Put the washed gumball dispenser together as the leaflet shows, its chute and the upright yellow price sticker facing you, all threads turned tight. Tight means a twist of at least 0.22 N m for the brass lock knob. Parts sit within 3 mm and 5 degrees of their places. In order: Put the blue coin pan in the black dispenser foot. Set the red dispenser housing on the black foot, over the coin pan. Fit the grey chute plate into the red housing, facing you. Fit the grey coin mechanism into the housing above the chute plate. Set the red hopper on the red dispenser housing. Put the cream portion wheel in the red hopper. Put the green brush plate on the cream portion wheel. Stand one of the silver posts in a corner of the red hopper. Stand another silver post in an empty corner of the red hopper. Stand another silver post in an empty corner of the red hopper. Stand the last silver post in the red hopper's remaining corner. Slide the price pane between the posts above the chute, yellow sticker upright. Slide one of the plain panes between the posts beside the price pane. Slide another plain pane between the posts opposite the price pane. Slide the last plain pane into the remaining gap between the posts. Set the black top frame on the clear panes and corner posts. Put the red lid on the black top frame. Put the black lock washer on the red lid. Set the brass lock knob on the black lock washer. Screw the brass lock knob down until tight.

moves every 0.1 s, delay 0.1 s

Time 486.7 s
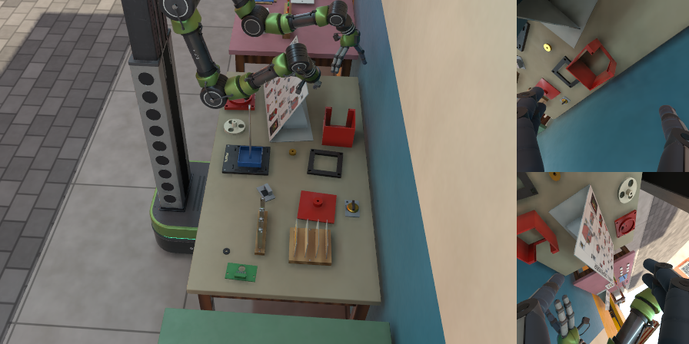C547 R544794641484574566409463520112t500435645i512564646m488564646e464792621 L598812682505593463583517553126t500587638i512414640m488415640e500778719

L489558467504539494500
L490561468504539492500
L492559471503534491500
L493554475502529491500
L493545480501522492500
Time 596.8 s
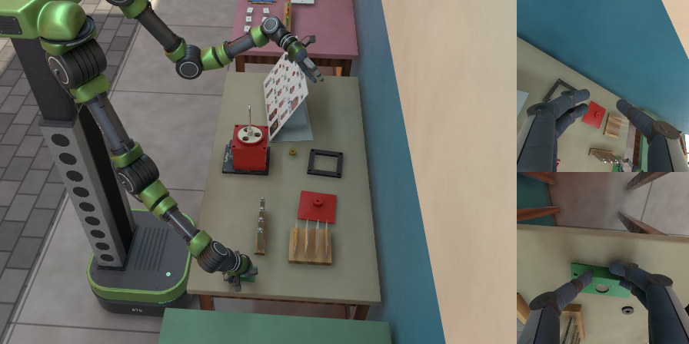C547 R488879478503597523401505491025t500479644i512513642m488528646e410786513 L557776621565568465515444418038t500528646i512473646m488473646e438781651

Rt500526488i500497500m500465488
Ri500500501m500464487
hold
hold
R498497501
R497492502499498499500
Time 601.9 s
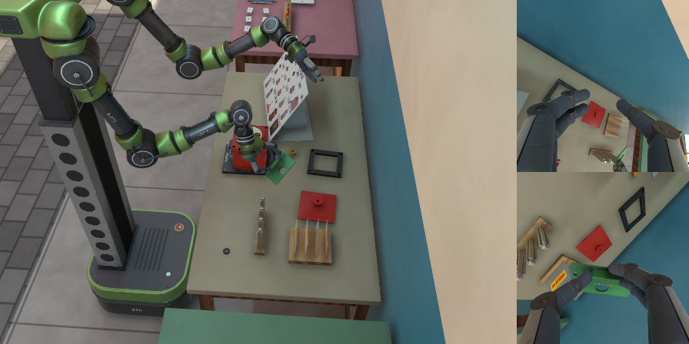C547 R515820556562578511550450571028t500477645i512517643m488527647e407790545 L557776621565568465515444419038t500528646i512473646m488473646e438781651

R499499500
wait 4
R499499499
hold
hold
B497502500
B490507500
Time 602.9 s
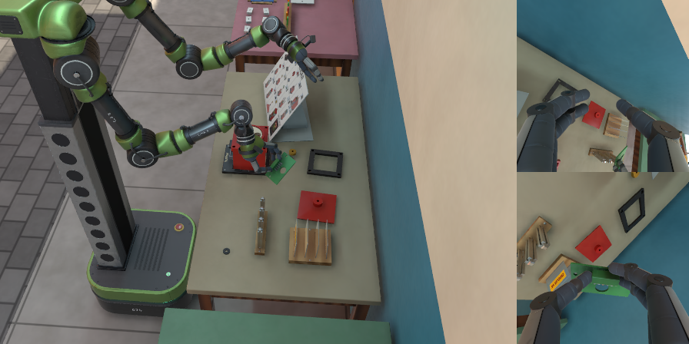C547 R516820556562578511549450571028t500477645i512517643m488527647e408790545 L557776621565568465515444419038t500528646i512473646m488473646e438781651

B479514500
B468521500
B459527499
B452531499
B448534500
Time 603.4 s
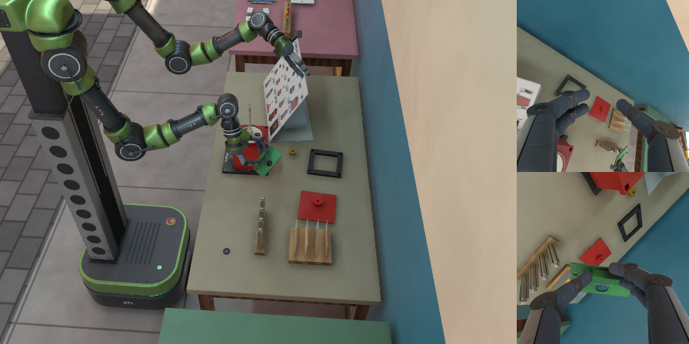C547 R501820567562578511549450571028t500477645i512517643m488527647e395790554 L543776632565568465515444418038t500528646i512473646m488473646e426781661

R500500500 B447535500
B448534500
B452532500
B459527500
B468522499
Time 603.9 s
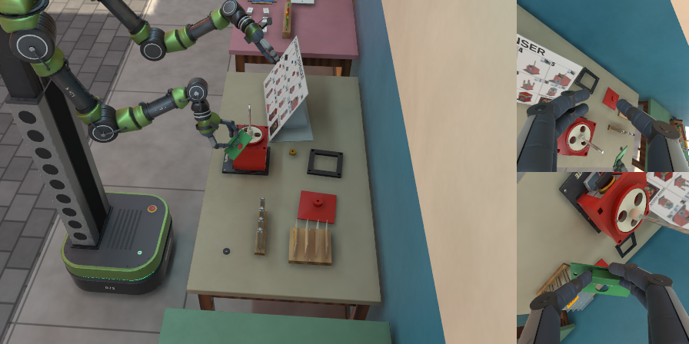C547 R476820588562578511549450571028t500477645i512517643m488527647e370790575 L517776653565568465514444419038t500528646i512473646m488473646e400781681

B477515500
B489507500
hold
hold
hold
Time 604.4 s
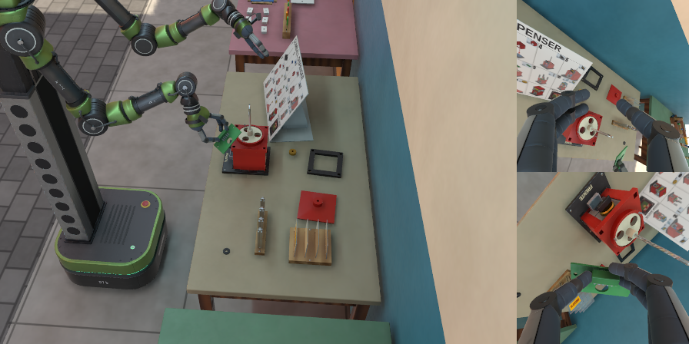C547 R468820593562578511549450571028t500477645i512517643m488527647e361790582 L510776658565568465514444419038t500528646i512473646m488473646e391781688

hold
hold
hold
hold
hold
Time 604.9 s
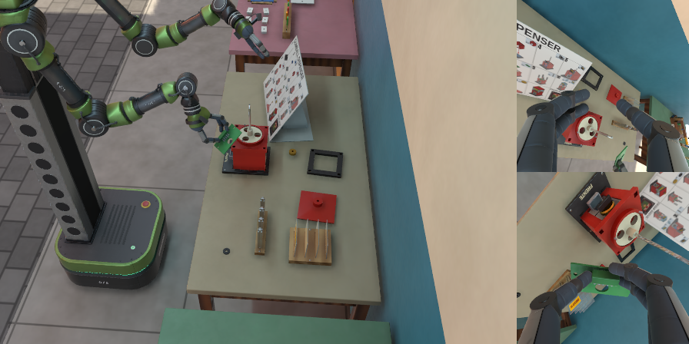C547 R468820593562578511549450571028t500477645i512517643m488527647e360790582 L509776658565568465514444419038t500528646i512473646m488473646e391781688

hold
hold
hold
hold
hold
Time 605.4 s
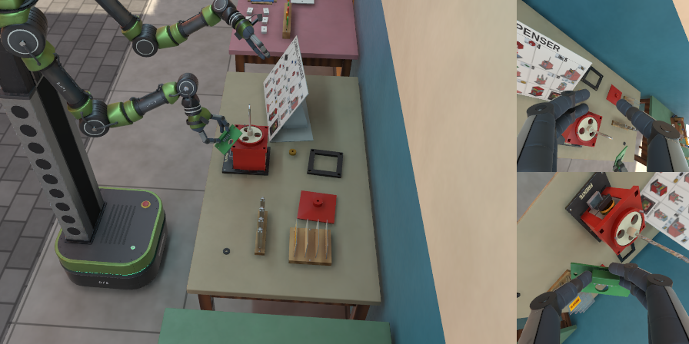C547 R469820593562578511549450571028t500477645i512517643m488527647e361790582 L510776658565568465514444418038t500528646i512473646m488473646e391781688

R501493504498497501500
R505487507496493503500t500511497m500478492
R508478513492488505500
R509472518489484507500
R511467524486479509500
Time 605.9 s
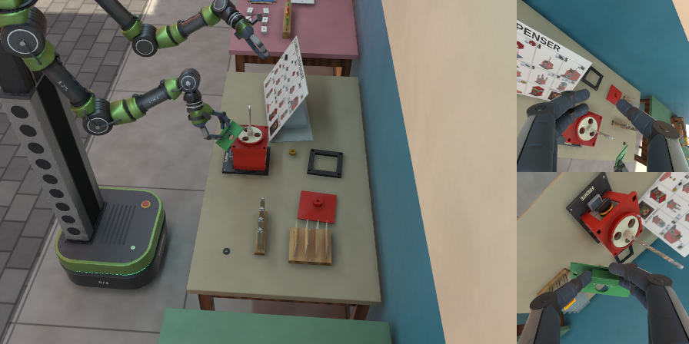C547 R470816595558580512545456577028t500477645i512517643m488527647e364789583 L510776658565568465514444418038t500528646i512473646m488473646e391781688

R512465528484476510500
R514465531483475511500
R516466533483474511500
R519469534483474511500
R521473533483474511500
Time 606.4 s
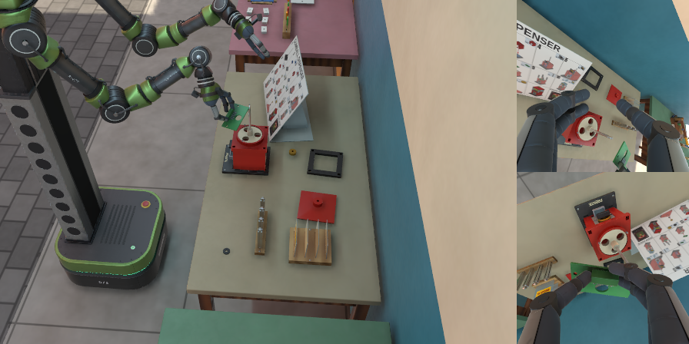C547 R475803607543590510521479596028t500476646i512517643m488527646e377782591 L510776658565568465515444418038t500528646i512473646m488473646e391781688

R521480531484476510500
R519488528486478509500
R515497523488482507500
R511502517491486505500
R506505510494490503500
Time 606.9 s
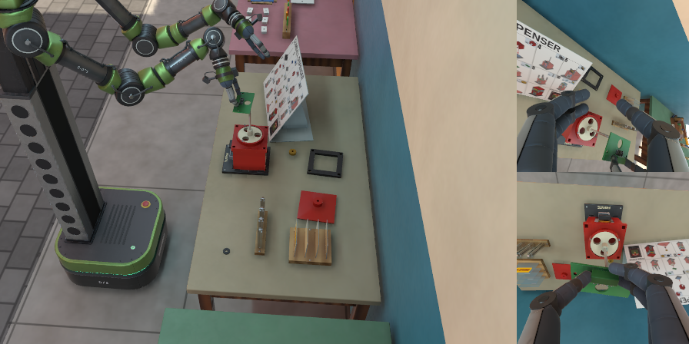C547 R483798618528596502492500600028t500476646i512517643m488527646e389771601 L510776658565568465515444419038t500528646i512473646m488473646e391781688

R503505505496493502500
hold
R500502500
hold
hold
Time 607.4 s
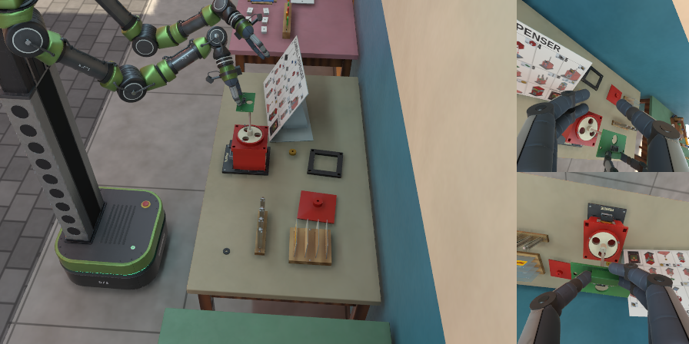C547 R485800620526597499484505599028t500476646i512517643m488527646e391769603 L510776658565568465514444419038t500528646i512473646m488473646e391781688

hold
R499503499500500500500
R499507499
R498512499
R498518499499500500500
R498527499
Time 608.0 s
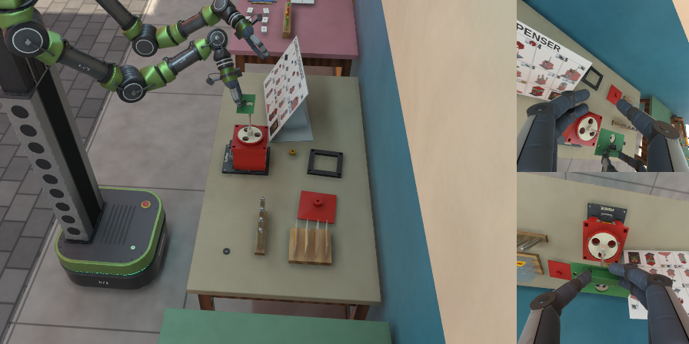C547 R485802620526597499484505599028t500476646i512517643m488527646e391769603 L510776658565568465514444419038t500528646i512473646m488473646e391781688

R499535499
R499541499499499500500
R499544499
R498545499499500500500
R498544499499500500500t500516494i500497499m500477492
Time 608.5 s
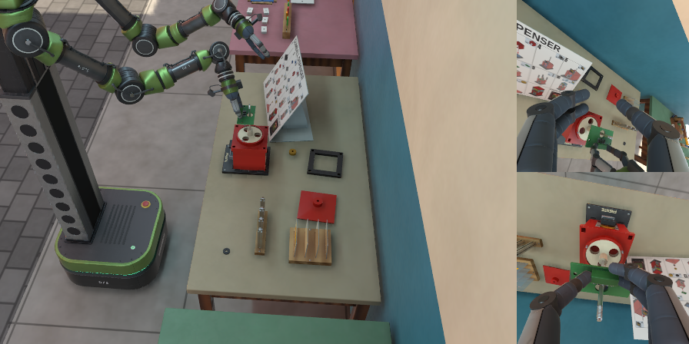C547 R485817620525597498484506598028t500476646i512517643m488527646e389771602 L510776658565568465514444419038t500528646i512473646m488473646e391781688

R498538499t500520493i500495499m500475491
R499531499t500523491i500493497m500472489
R499522499t500525490i500492497m500469488
R499514499500500500500t500523490i500495498m500469488
R499508499t500516494i500502501m500473490
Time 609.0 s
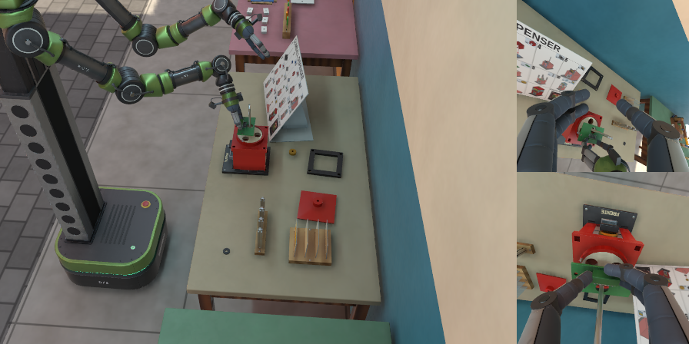C547 R485831620525597497484507598023t500479645i512509641m488528647e389771603 L510776658565568465514444419038t500528646i512473646m488473646e391781688

Rt500509498i500509504m500477493
R498501499t500508498i500509504m500478493
Ri500506502
hold
hold
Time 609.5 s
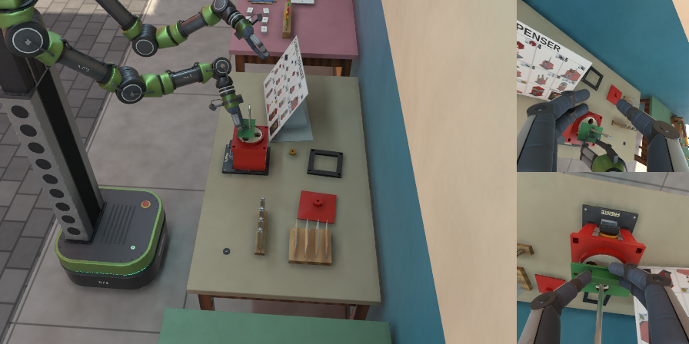C547 R485833620525597497484507598028t500477646i512517644m488527646e390770603 L510776658565568465514444419038t500528646i512473646m488473646e391781688

Rt500512497i500499500
R499500499
R498501498501500499500
R498503498
R498505498
R499506499
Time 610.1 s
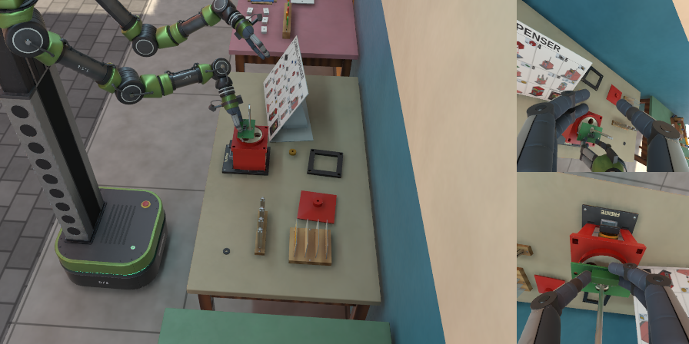C547 R485833620525597497484507598028t500477646i512516644m488527646e389771602 L510776658565568465514444419038t500528646i512473646m488473646e391781688

R499507499
R499506499
R498507499
R498506499i500501500m500480494
R499507499
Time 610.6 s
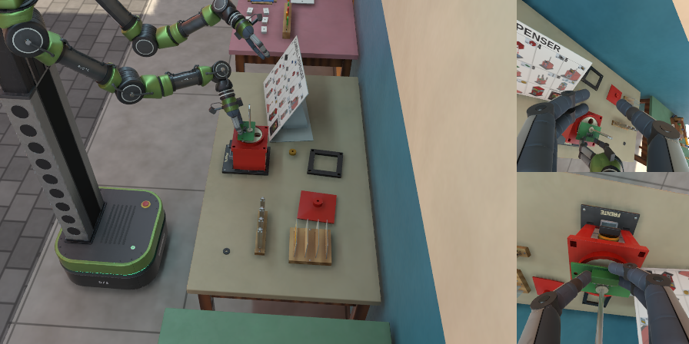C547 R485836620525597498484507598028t500477646i512516644m488527646e389771602 L510776658565568465514444419038t500528646i512473646m488473646e391781688

R499506499
R499507499
R499506499
R498506499
hold
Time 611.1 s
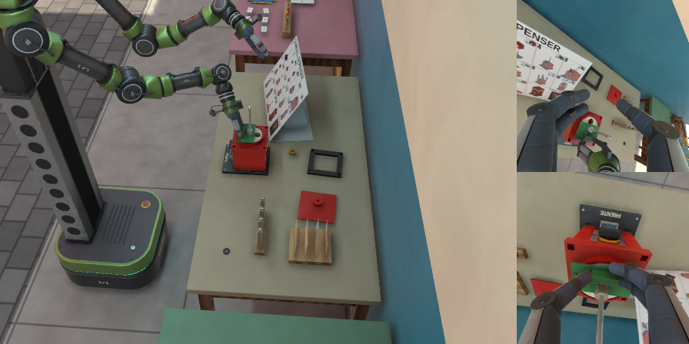C547 R485839620525597498484507598028t500477646i512517644m488527646e390770603 L510776658565568465514444419038t500528646i512473646m488473646e391781688

R499502500
hold
Rt500513496i500499500m500479494
R499499499t500518493i500495498m500475492
hold
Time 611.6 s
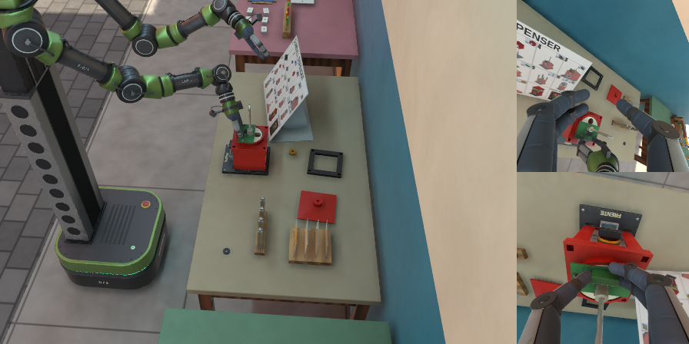C547 R485840620526597497484507598028t500477646i512516644m488527646e390770603 L510776658565568465514444419038t500528646i512473646m488473646e391781688

Rt500518493m500474491
Rt500518494
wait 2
Rt500511497m500483496 Lt500498500m500501500
Rt500502500m500497500 Lt500490497i500506499m500507498
Rt500499500i500501500m500501500 Lt500499500i500500501m500501500
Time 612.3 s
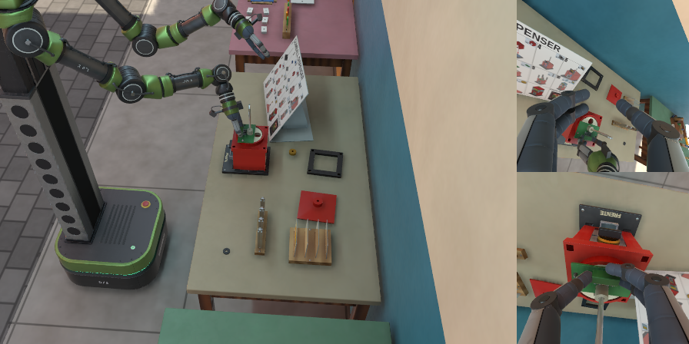C547 R485840620526597498484507598026t500478645i512512642m488528647e390770603 L510776658565568465514444419036t500527646i512474646m488473646e391781688

Rt500498500i500503501m500502500 Lt500490497i500508498m500508498
Rt500497499i500505500m500503499 Lt500502501i500500501m500499501
Rt500493500i500510502m500506500 Lt500496500i500503500m500503500
Rt500488500i500517503m500512500 Lt500505502i500498501m500498501
Ri500516503m500513500
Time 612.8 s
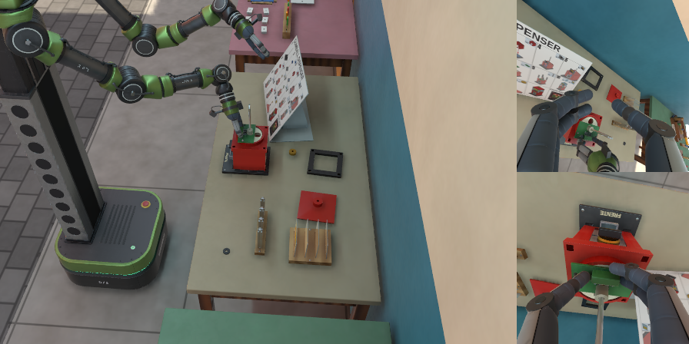C547 R485840620526597498484507598037t500472645i512519644m488532646e390770603 L510776658565568465514444419026t500521645i512478646m488478646e391781688

Ri500512502m500512500
Ri500507501m500509500
R498498499
R496495499m500503500
R494491499m500501500 L496499500501500499500
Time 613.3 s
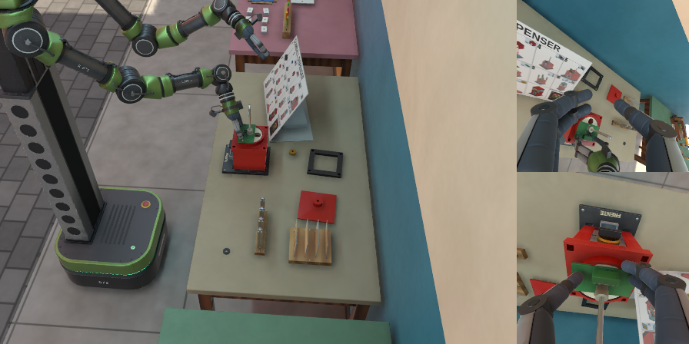C547 R485840620526597498484506598060t500463645i512534646m488545646e390770603 L510776658565568465514444419031t500525646i512477646m488477646e391781688

R491486499i500501500m500496500 L488500500502500497500
R488481498m500492500 L477505501503500494500
R484475497502497500500m500491500 L466515500505501490500
R478472493505493501500 L457526498507501486500
R468474484510484503500 L451537496509501483500
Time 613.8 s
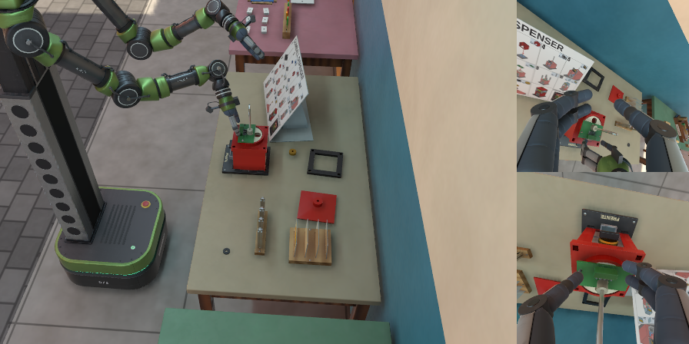C547 R481833619526597499482506598057t500463645i512535646m488538646e386774601 L503779658569564467510446416031t500525646i512477646m488477646e385784688

R459478475515476505500 L448545495510501482500
R454482469518470506500 L447550494511501481500
R453484467519468506500 L448553494511501480500
R455486467519467505500 L450555494511501480500
R457487468520467505500 L452557496510501480500
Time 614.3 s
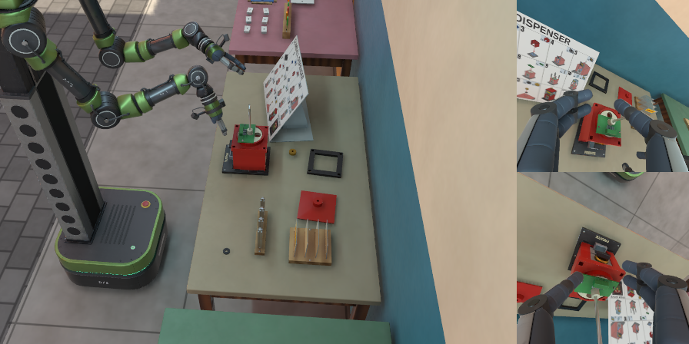C547 R465826610514595526452484586056t500463645i512535646m488536646e369786588 L484797657583549474497457410031t500525646i512477646m488477646e356793686

R458488470520467505500 L454558497510500481500
R458488470520467506500 L456557498509500483500
R458487470520467506500 L460553498508500485500
R459487470519467506500 L465546498507501487500
R461487472518470505500 L472538499506501490500
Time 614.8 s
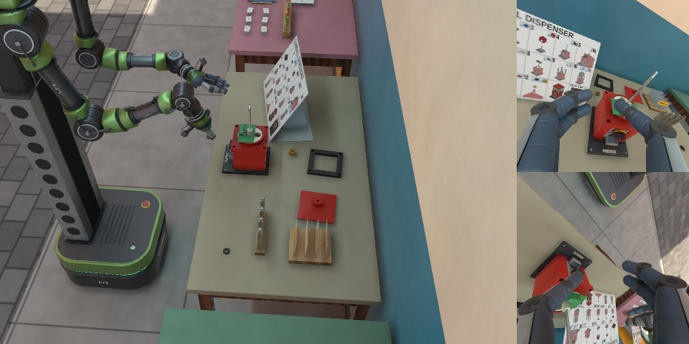C547 R448821599489585552423460550056t500463645i512535646m488536646e358791577 L467818655592531478488471405031t500525646i512477646m488477646e334794686

R465488475516474504500 L479528499504500493500
R471488480513479504500 L485520500503500495500
R477490485510484503500 L490512500
R485491490507488502500 L494507500
R490493494504492502500 L497503500
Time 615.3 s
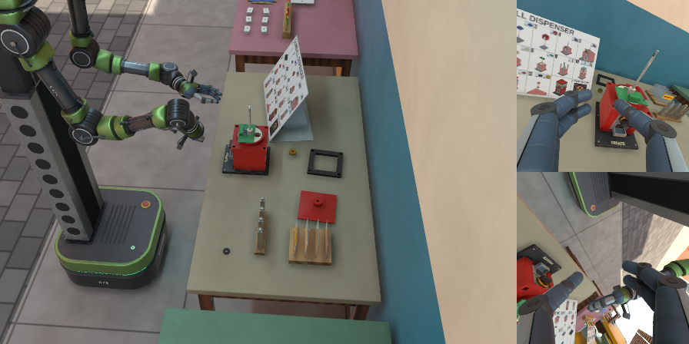C547 R436816591467573560415449515056t500463645i512535646m488536646e357791573 L460828655595524479485477404031t500525646i512477646m488477646e328794686

R495495497
R497497499501498501500
hold
hold
R499499500
hold
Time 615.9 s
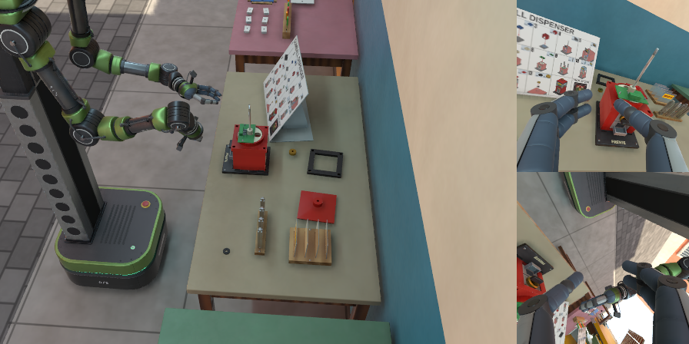C547 R434815590463571560415448509056t500463645i512535646m488536646e358791572 L460829655595524479485477404031t500525646i512477646m488477646e327793687

hold
hold
hold
R499499501 L499500500
L499500499
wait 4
B501497500
B503490500
B506481500
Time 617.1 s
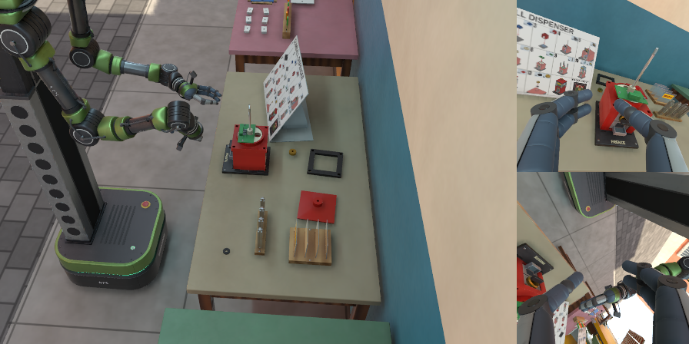C547 R434814589463571560415448509056t500463645i512535646m488536646e358791571 L460829654595524479485477404031t500525646i512477646m488477646e328794686

B509472500
B511464500
B513457499
B516451499
B518445499
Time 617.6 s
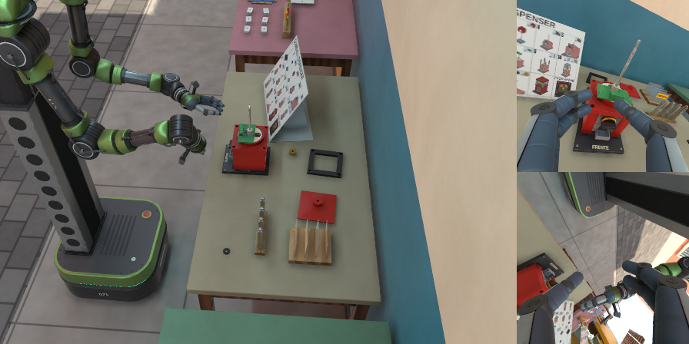C547 R438815570463571560415448509056t500463645i512535646m488536646e362791555 L464829635595524479485477404031t500525646i512477646m488477646e331794670

B519441500
B520437500
L499499499 B521434499
B521432499
B522432499
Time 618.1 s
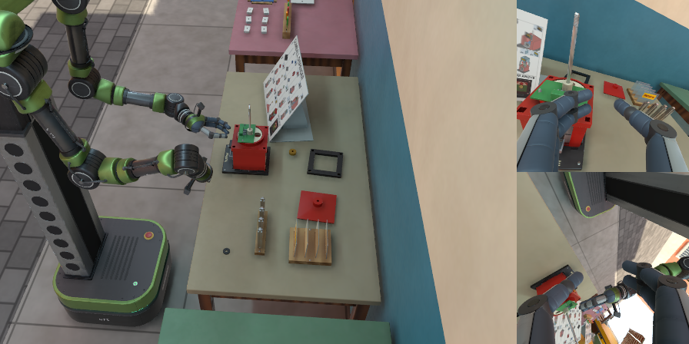C547 R446815537463571560415448510056t500463645i512535646m488536646e369791522 L472829602595524479485477404031t500525646i512477646m488477646e339794637

B522432500
B521434500
B519437500
B518441499
B517446499
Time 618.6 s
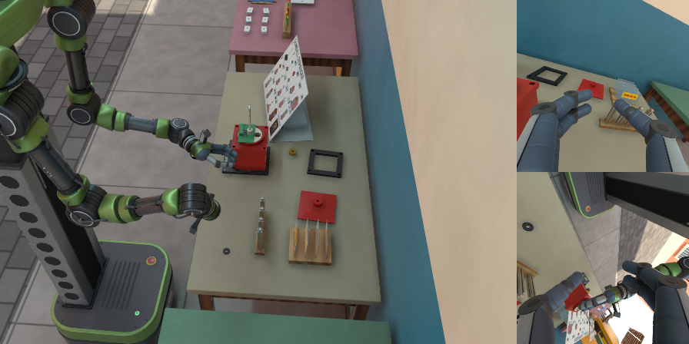C547 R454815500463571561415448510056t500463645i512535646m488536646e377791486 L480829565595524479485477404031t500525646i512477646m488477646e347794601

B516452499
B513458500
B511466500
R499499503 B508474500
B506482500
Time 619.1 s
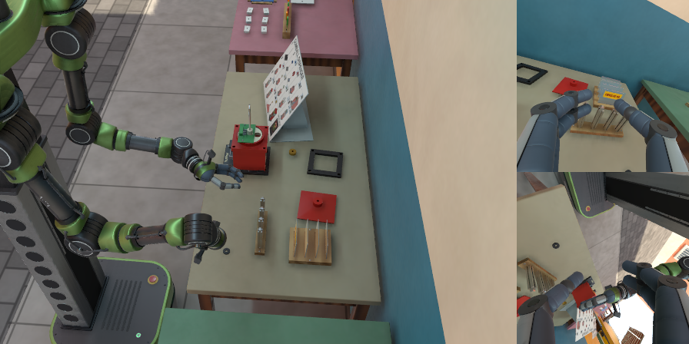C547 R459815476463571561415448510056t500463645i512535646m488536646e382791461 L485829541595524479484477404031t500525646i512477646m488477646e352793576

B503491500
hold
hold
hold
hold
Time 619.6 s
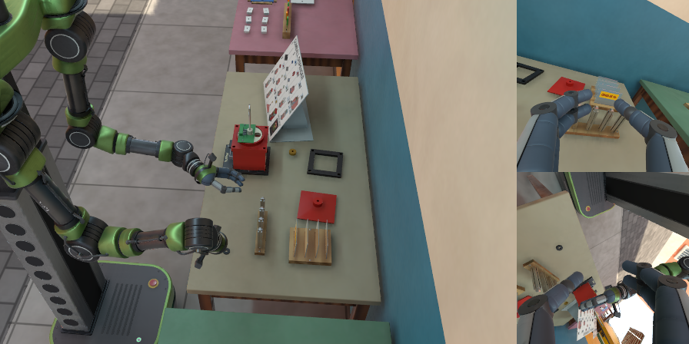C547 R460815474463571560415448510056t500463645i512535646m488536646e383791456 L486829539595524479484477404031t500525646i512477646m488477646e353793571

hold
L500500499
L506505501502499499500
L513511504504498497500
L524520507507497495500
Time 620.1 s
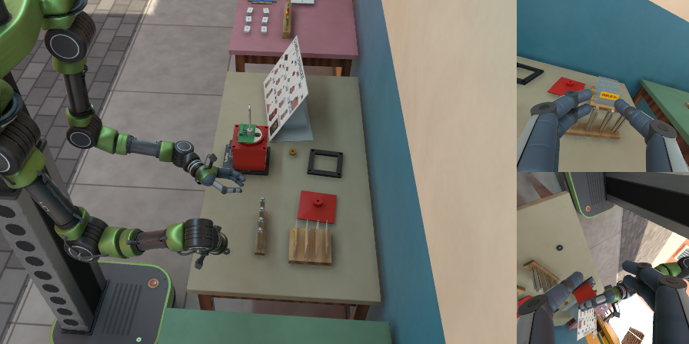C547 R460815474464571561415448510056t500463645i512535646m488536646e384791456 L487830539595524479485478404031t500525646i512477646m488477646e354794571

L532527508510495494500
L536532509512494493500
L536533508513494493500
L530530508511495494500
L524525506509496495500
